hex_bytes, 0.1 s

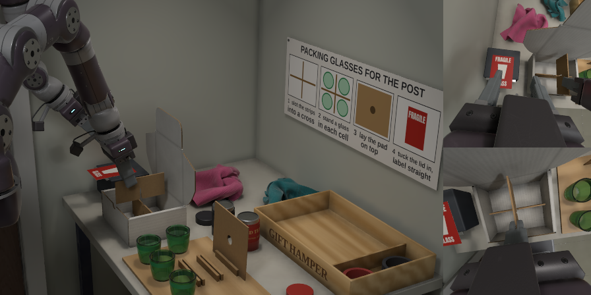R -217 706 1600, 27 95 15, 48 0 -88, 2. L -311 632 1732, 60 75 26, 41 -1 -91, 57. Base. Camera 838, 0 36 93, 100 -1 0

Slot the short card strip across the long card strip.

7FA7FE861800800800FF880080080080080080064C800800800
